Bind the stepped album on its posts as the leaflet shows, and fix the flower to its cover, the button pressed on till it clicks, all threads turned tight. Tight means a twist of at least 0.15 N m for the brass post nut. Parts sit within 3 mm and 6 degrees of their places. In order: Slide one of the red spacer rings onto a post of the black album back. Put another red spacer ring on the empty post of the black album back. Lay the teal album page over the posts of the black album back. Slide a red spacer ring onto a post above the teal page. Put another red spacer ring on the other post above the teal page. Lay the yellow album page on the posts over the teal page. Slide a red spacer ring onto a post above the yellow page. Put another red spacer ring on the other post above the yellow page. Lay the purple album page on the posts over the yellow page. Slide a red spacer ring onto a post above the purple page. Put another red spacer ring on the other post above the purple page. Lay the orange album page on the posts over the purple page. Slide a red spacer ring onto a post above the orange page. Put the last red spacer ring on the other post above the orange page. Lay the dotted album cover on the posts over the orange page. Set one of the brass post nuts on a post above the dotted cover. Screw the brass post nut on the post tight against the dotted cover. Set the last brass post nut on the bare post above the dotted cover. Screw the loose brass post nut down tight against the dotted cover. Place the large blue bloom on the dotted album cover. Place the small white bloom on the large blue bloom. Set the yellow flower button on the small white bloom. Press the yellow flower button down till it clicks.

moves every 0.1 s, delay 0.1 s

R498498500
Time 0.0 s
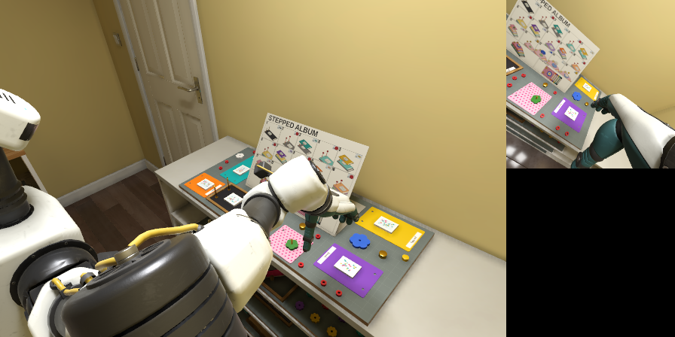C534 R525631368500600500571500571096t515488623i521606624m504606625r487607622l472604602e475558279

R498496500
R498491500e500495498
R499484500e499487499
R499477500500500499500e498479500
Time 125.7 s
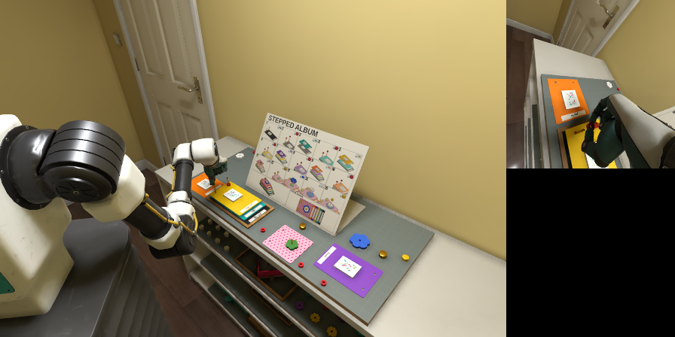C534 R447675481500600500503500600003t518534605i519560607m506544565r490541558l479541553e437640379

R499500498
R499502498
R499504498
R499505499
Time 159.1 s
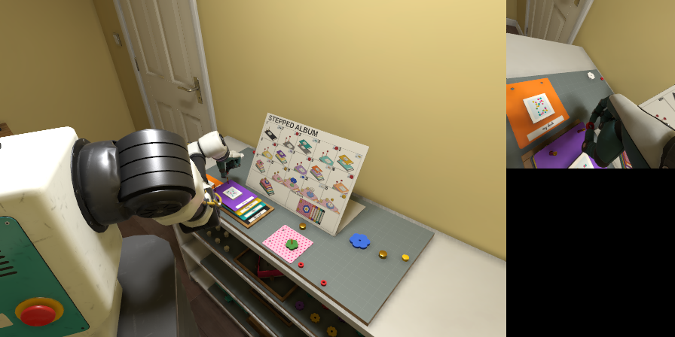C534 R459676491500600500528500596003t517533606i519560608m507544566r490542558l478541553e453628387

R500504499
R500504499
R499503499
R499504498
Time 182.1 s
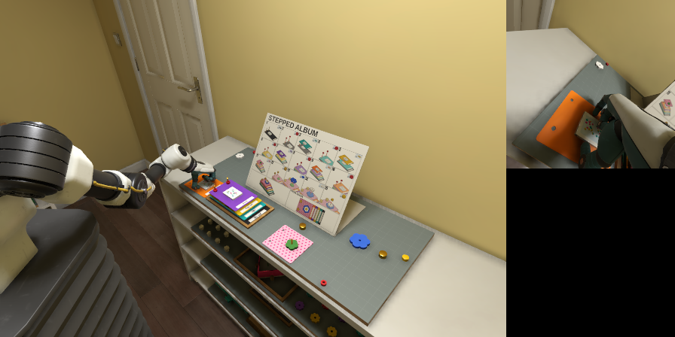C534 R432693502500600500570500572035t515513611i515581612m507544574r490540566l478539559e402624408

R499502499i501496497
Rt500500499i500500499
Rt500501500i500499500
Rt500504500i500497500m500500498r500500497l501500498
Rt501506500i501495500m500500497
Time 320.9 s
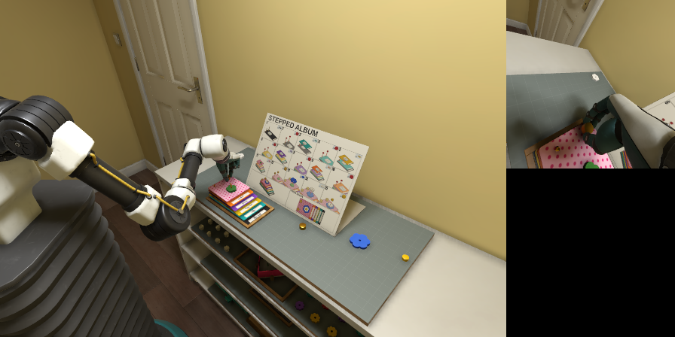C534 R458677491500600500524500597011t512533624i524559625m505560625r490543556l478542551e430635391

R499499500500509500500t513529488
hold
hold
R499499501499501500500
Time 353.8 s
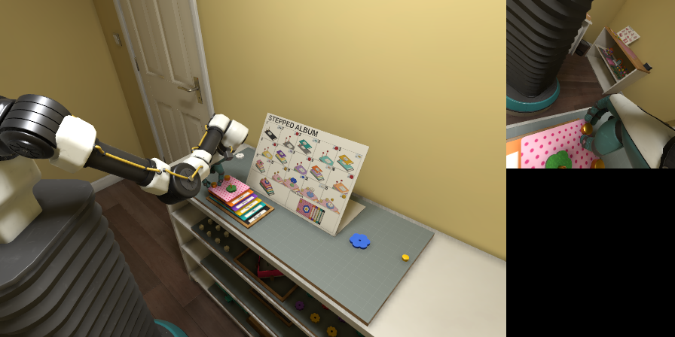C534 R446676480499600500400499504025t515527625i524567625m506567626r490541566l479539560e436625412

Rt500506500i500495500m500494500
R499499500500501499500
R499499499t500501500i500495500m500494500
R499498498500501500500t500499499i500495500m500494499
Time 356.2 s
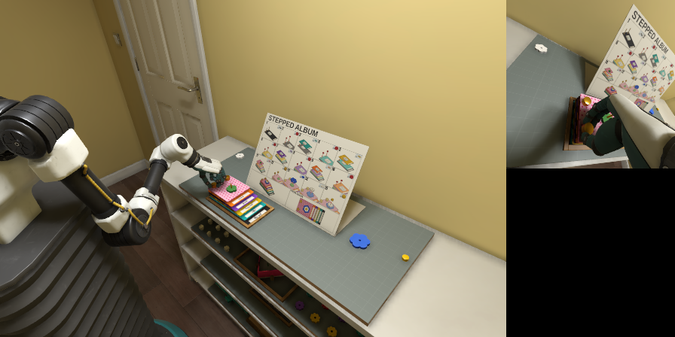C534 R446677480499600500597501524012t515532624i525558625m506559625r490542556l478541551e400645398

R499498499500552500500m500493497
R498498499499534500500
R498498500499515500500t501513496
hold
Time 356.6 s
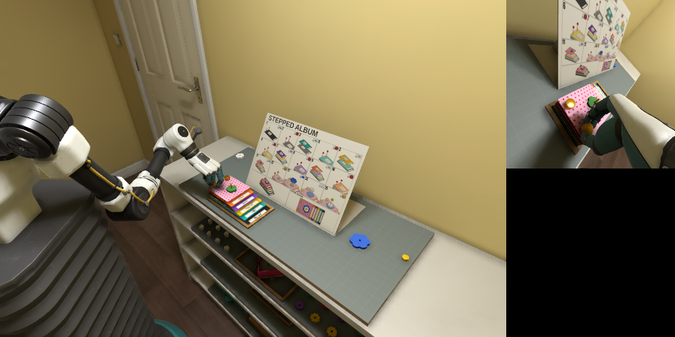C534 R446676480500600500590500456013t516531624i524559625m506559625r490543556l478542551e398640416

R499498499
hold
R499498499500498500500t501507498i499497499m500496498
R499496499501494500500t500501500i500499500m500499500
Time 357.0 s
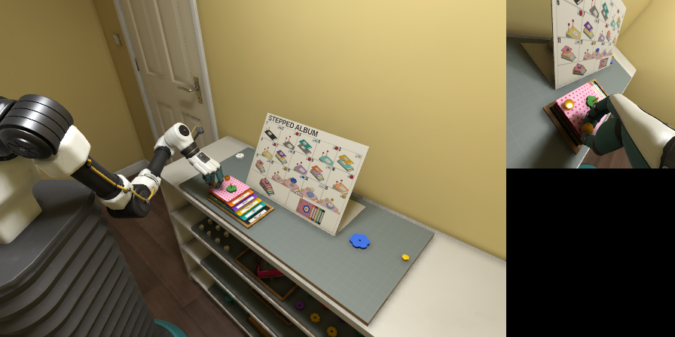C534 R446676480500600500589500455013t515531624i524559625m506560625r490543556l478542551e398640416

R499496499501483500500t500498500i500502500m500502500
R499496499500466500500t500496500i500504500m500504500
R499497499500452500500t499495500i500506500m500507500r500499502l500499501
R499498499501447500500i499506500m500506500r500498504l500498504
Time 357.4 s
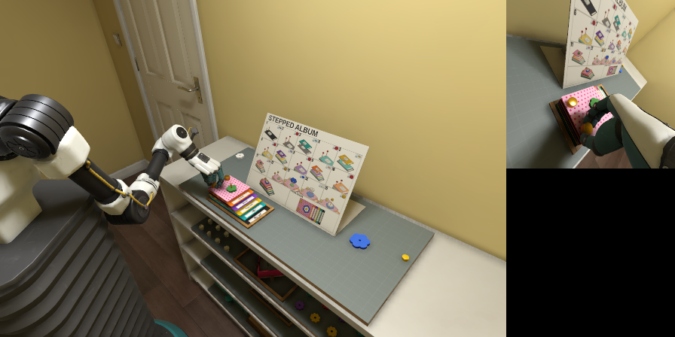C534 R446676480499600500598501479018t516529624i525562625m506562626r490543556l478542551e398642409

R499499499501447500500t500499500i499504500m500503500r500497505l501497504
R499498499501447500500i499501500r500499506l501499505
R499498500501446500500
R499499500501446500500r500501503l501500503
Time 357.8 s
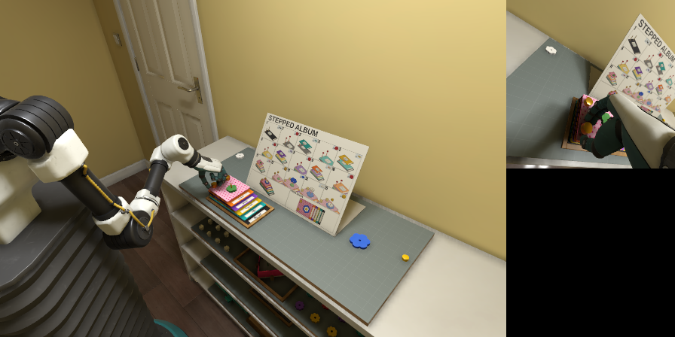C534 R446676480499600500585501553026t515526624i524567625m506567626r490540561l478539555e405645391

R499499500500446500500r500500502l500500502
R499498500500448500500r500500502l500500502
R499498500500450501500
R499499500500451501500r500499501
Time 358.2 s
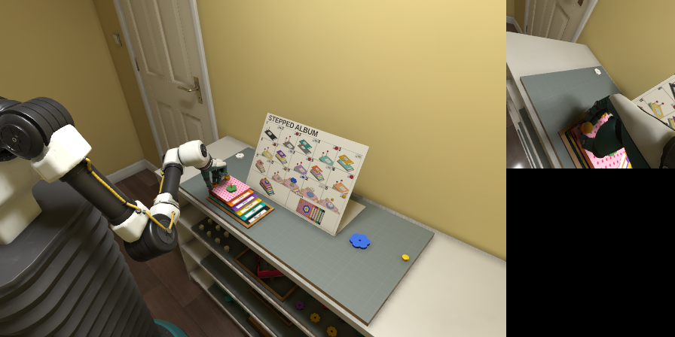C534 R446676480501600499524501597026t515526624i523567625m506567626r490541565l478539559e427638378

R499499500500452501500
R499498501500453501500
R500498501500453501500
R500498501500452501500
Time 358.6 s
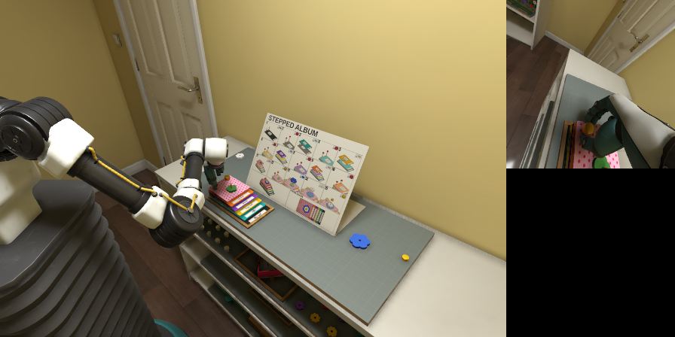C534 R446676480501600500457501590026t515526624i523567625m506567626r490540566l478539559e442627381

R499498500500450501500
R499498500499448501500
R499498500499446500500
R498497500499459501500
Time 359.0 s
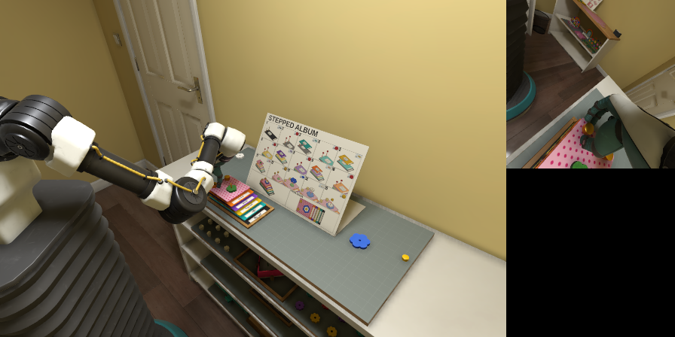C534 R446676480501600500409500540026t515526624i523567625m506567626r490540566l478539559e441626399

R497497500499480501500
hold
hold
hold
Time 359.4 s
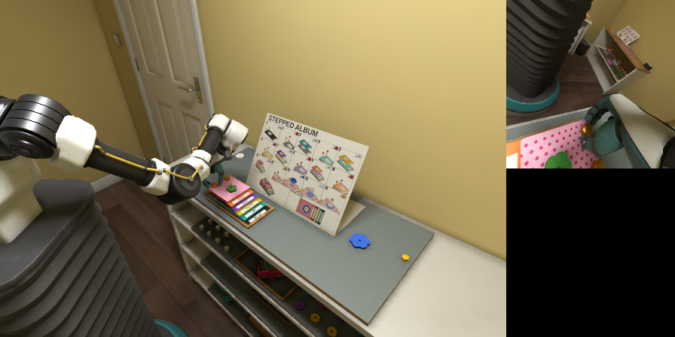C534 R446676480499600500400499504026t515526624i523567625m506567626r490540566l478539559e436625412

hold
Rt500501500i500499500m500498500
Rt500505500i500495500m500494500
R499499499500501499500
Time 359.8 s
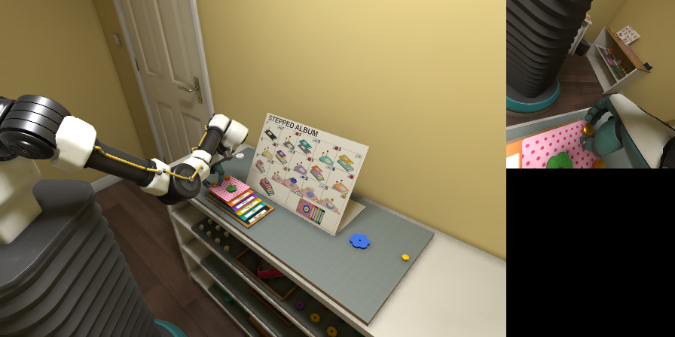C534 R446676480500600500400500505025t515526624i523567625m506567626r490540566l478539559e436625412

Rt500505500i500495500m500494500
R499499499500501500500t500499500i500495500m500494500
R499499499500501500500i500495500m500499500
R499499499500505500500i500494500
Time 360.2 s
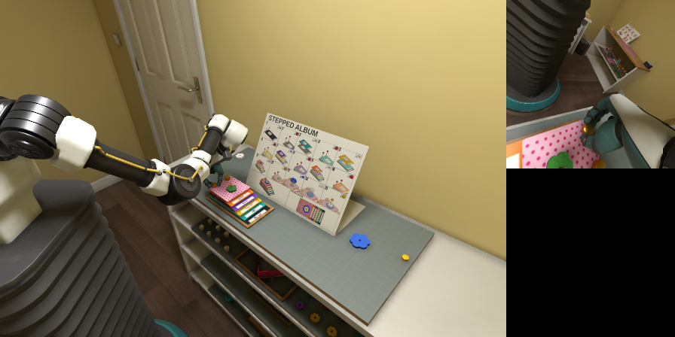C534 R446676480500600500400500506017t515529625i523561626m506561626r490540566l478539559e436625412

R500499499500523499500t500507498i500498499m500496498
R500499499501542499500t501514497i499495498m500492497r500501498l501500498
R500499498501551500500t502519495i498492497m499490496r500500497
R500499498501552501500t502519494i498491496m499488495r500500497l501500497
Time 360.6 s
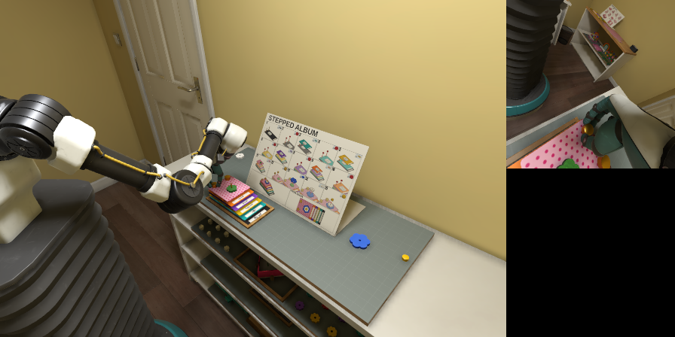C534 R446676480501600499407501536014t515530624i524559626m507560626r490540565l478539559e440626401

R499499499500551500500r500500497
R499498499500550500500t502517495r500500497l501500498
R498498499501549500500r500500497l500500498
R499499499501548500500r500500497l500500498
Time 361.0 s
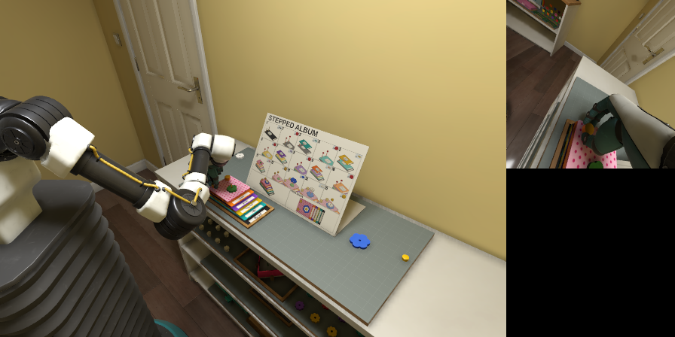C534 R446676480500600499454501589013t515532624i524558625m506560626r490540562l479539556e442627382

R499499499500549499500
R499498499500551499500r500501497l500501498
R499499499500552499500
R500499500500554499500
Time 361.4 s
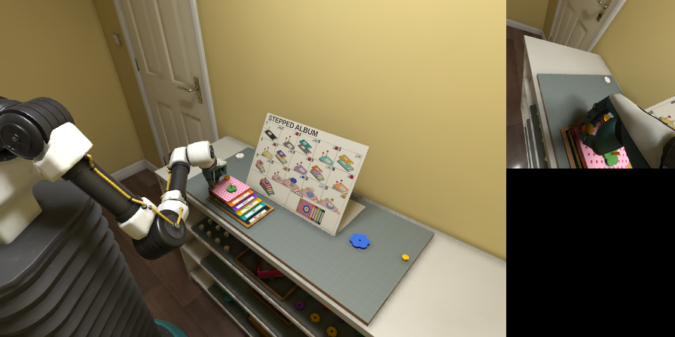C534 R446676480499600500521500598013t515532624i524559625m506560626r490540559l479540553e428637378

R499499499499555499500r500501499l500501498
R499499499499555500500
R499499499499555500500
R499499499499555499500t500517494r499501499l500501500
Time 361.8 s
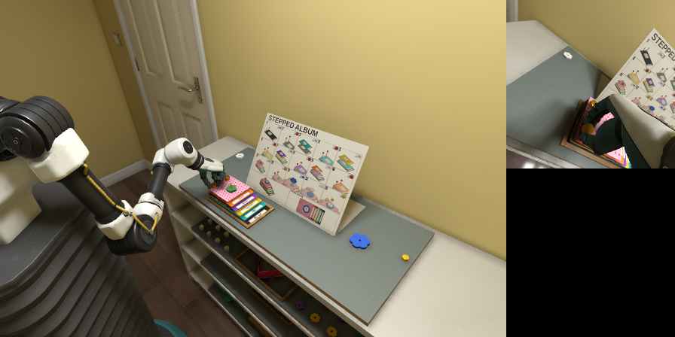C534 R446676480499600500584501555013t516531624i524559625m506560626r490541557l478541551e406645390

R498499499499555499500t500516495i499492498
R498499499499555500500t500514495i499493498m499489495r500501499
R498498499500548500500
R498498499500529500500t500516495i498492497
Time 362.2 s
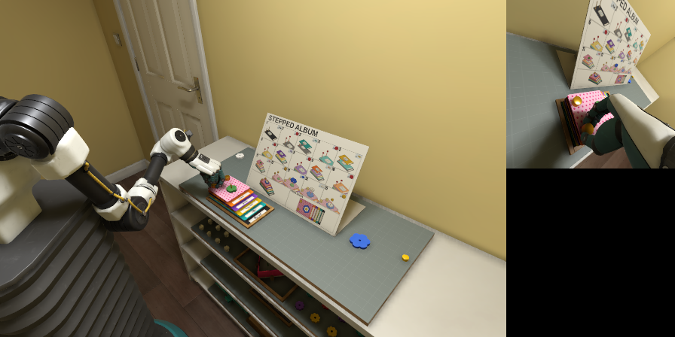C534 R446677480500600500598500480013t516531624i524558625m506560626r490542556l478542551e398642409

R498498499500510500500t500517495m500488495
hold
hold
Rm499488494
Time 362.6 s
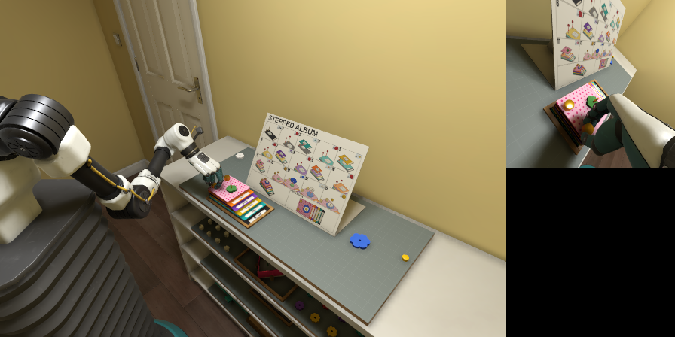C534 R446676480501600500589500455013t516531624i524558625m507560626r490543556l478542551e398640415

hold
R499498500500497501500t500508498i499496499m499494498
R499497500500493501500t500499500i500501500m500500501
R498497500500480501500t500498500i500502500m500502500
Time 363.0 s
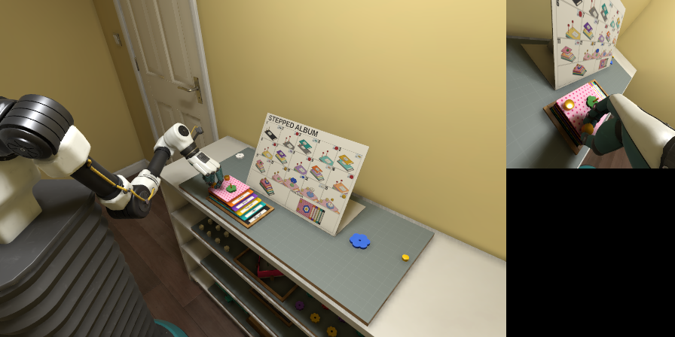C534 R446676480500600500590500456013t516531624i524559625m507560626r490543556l478542551e398640415

R498497499500462500500t500496500i500504500m500504500
R499498499500450500500t499494500i500507500m500508499r500499502l500499502
R500498499501445500500t499497500i499507500m500507499r500499503l500499503
R500498499501445500500t499500500i500504500m500503499r500500505l501498505
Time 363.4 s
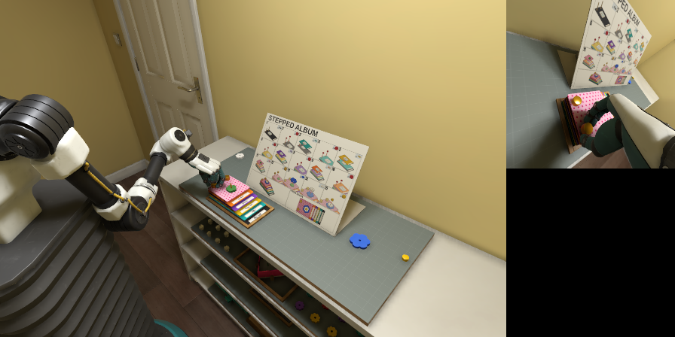C534 R446676480499600499600501501023t516527624i524564626m507565626r490542556l478542551e398644404

R499498499501446500500i500501500r500500505l501499503
R499498500500446500500i500499500m499499500r500499503l501498504
R499498501500446500500r500500502
R499498501501446501500r500500502l500499503
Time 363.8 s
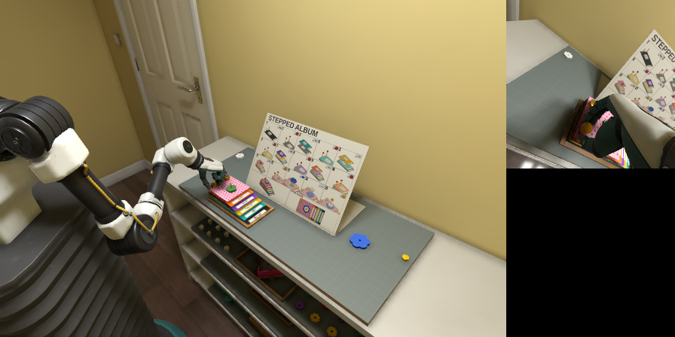C534 R446676480500600499571501571026t515526624i524568626m507568625r490541562l479540556e410644386

R498499500501448501500
R498499500500449501500r499500502
R499498500500451501500
R500497501500452501500r500499501
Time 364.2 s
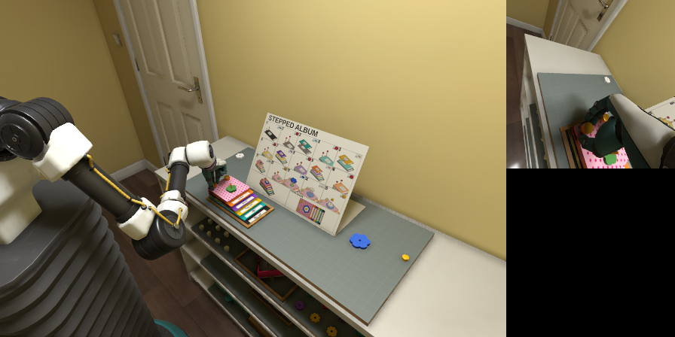C534 R446676480501600499494501600026t515526624i524567626m506568625r490541564l478539559e437631378

R500498500500454501500r500499501
R499498501500453501500
R499498501500451501500
R499497501500449501500r500500501
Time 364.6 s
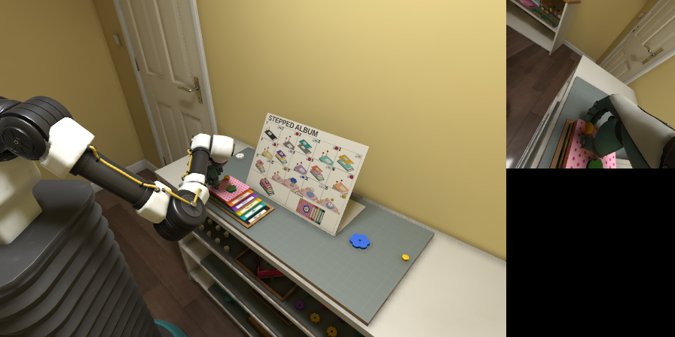C534 R446676480501600499440501580026t515526624i524567626m506568625r490541565l478539559e443626385

R499497500500448501500
R498498500499448501500
R497497500499463501500
hold
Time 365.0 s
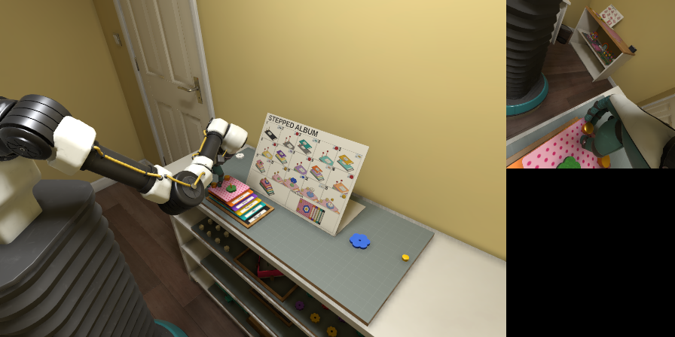C534 R446676480501600501402501519026t515526624i524567626m506568625r490540566l478539559e438626406

hold
R500498498500500500500
hold
hold
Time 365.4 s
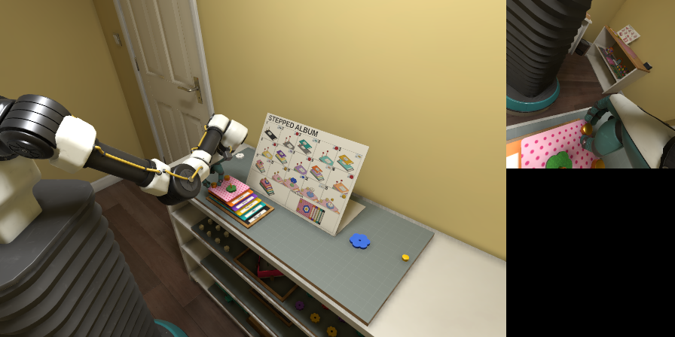C534 R446676480500600500400500505026t515526624i524567626m506568625r490540566l478539559e436625412

R499499499t500505500i500494500m500495500
R499499499
R499499499500501499500t500505500i500494500m500495500
Rt500500499i500494500m500495500
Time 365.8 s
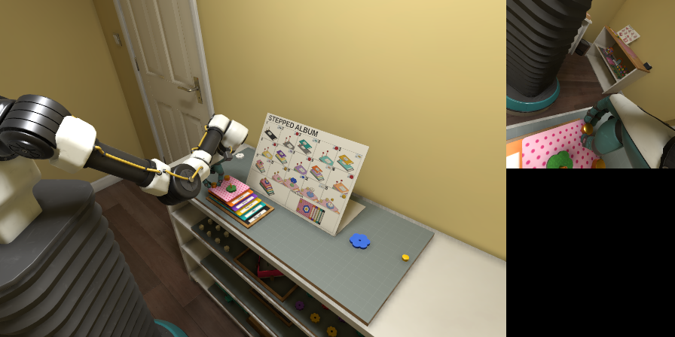C534 R446676480500600500400500505018t515530625i524562626m506563625r490540566l478539559e436625411

R499498499500502500500t500499500i500499500m500495500
R499499499500505500500t500502499i500497499m500499499
R500499499500523500500t501510498i499495498m500498498r500500499
R500499499500542500500t501516496i498492497m500495497r500500497l501500497
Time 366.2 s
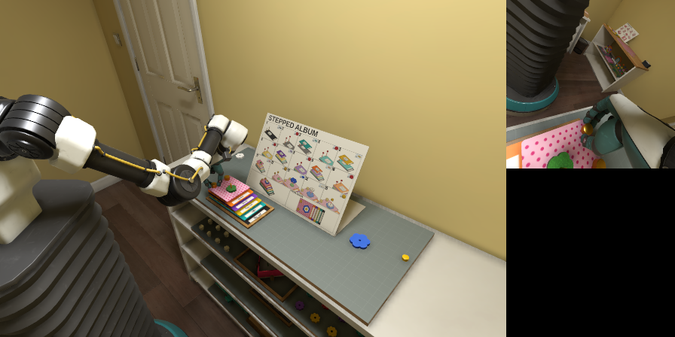C534 R446676480500600500400500508017t515529624i524561626m506561626r490540566l478539559e436625410

R500499499500551500500t502515496m500494498
R499499499500552500500t503516495i498490497m500492497r500500497l501501497
R499499499501551500500t503517494i498488496r500500497l501501497
R499499500501550500500
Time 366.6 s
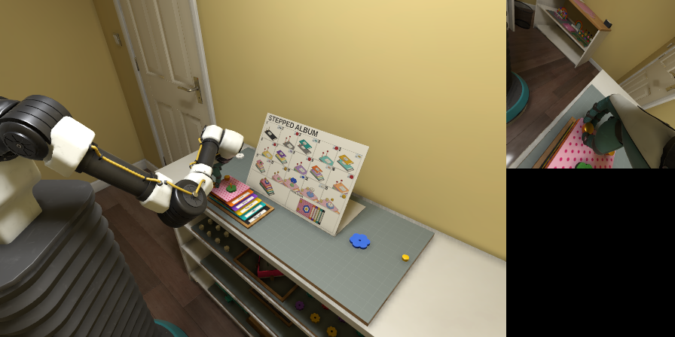C534 R446676480500600499433501574013t514533624i524561626m506561625r490540563l479539556e443626386

R499499500501548500500m499491496r500500497l500500498
R498499500500548499500l500500498
R499499500500548499500r500501497l500500498
R499499500500550500500
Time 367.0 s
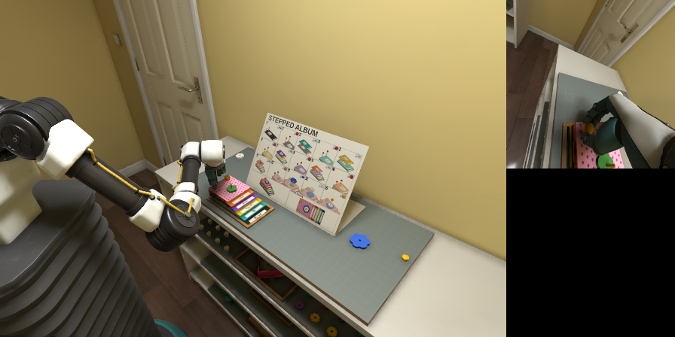C534 R446677480500600499487501599012t515533624i524560626m506560625r490540560l479540553e437631378

R499499500500552500500
R499498500499553499500r500501498l500501499
R499499500499554499500
R499499500499556499500
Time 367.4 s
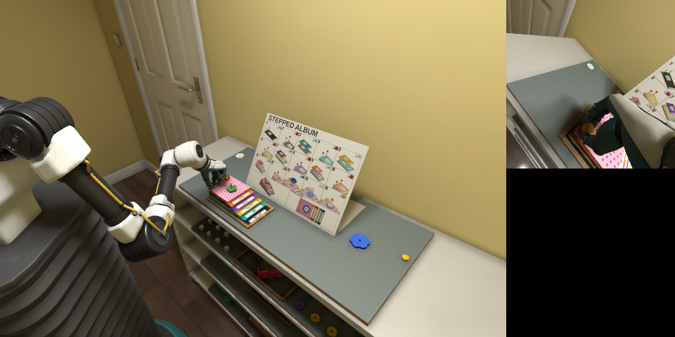C534 R446677480499600500556500583012t515533624i525560626m505560625r490541557l479540552e417642382

R499499500499555499500
R500499500499554499500m500493497r499501499l500501499
R500498500499554500500
R499498499499555500500t502514496i498491497m501495498
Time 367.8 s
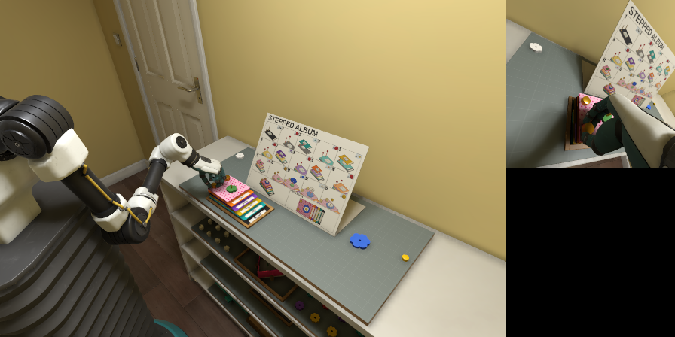C534 R446677480499600500600501509012t515532624i524559626m505560625r490542556l478541551e398644404

R499498499500549499500t502512497i498492498r500501500
R499498499500529499500m500496498
R499498499500510500500i498492497
hold
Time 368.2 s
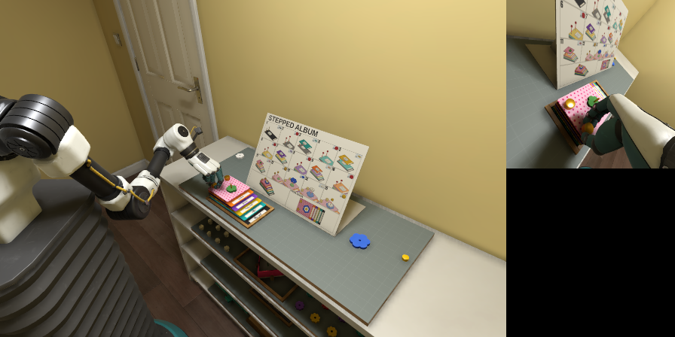C534 R446677480500600500590500456013t515532624i524559626m506560625r490543556l478542550e398640415

hold
R499497499500496500500t501508498i498495499m500497499
R499496499500489500500t500502500i500499500m500499500
R500496499500472500500t500498500i500501500m500502500
